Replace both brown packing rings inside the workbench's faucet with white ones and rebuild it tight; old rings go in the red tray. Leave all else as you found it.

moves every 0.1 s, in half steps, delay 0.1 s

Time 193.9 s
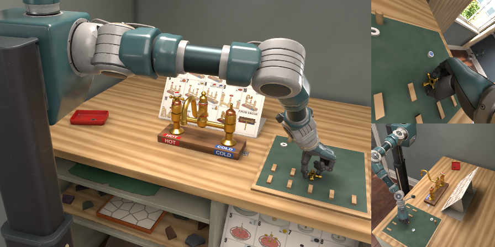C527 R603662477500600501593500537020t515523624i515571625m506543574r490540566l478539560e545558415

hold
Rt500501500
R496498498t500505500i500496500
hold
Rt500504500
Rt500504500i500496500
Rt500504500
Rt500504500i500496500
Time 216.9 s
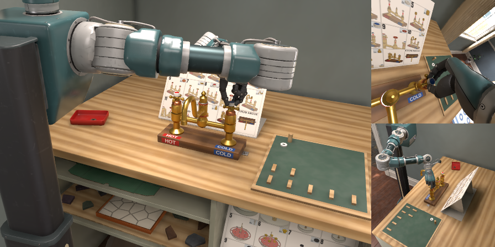C527 R541621521501600500593499536013t514532624i524559625m506561625r490543556l478541551e547563435

R498510498
hold
hold
R496510500
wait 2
R496500500
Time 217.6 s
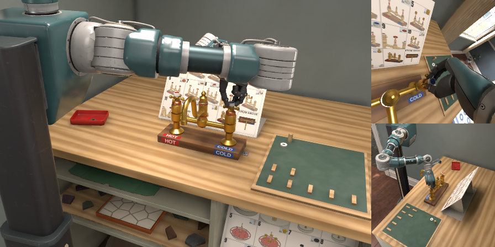C527 R541621521501600500593499536013t515532624i524559624m506561624r490543556l478541551e547563435

hold
R496498500
R496494500
hold
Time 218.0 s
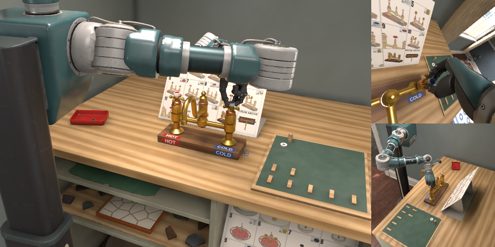C527 R541621521501600500593499536013t515532624i524559625m506561625r490543556l478541551e547563435

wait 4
Rt501511497i499495499m500495498
Rt500499500i500499500m500499500
Ri500501500m500501500
Rt500499500i500501500m500501500
Rt500499500i500502500m500502500
R496498498t500498500i500503500m500503500
Rt501492500i500509500m500509500r500500503l500500502
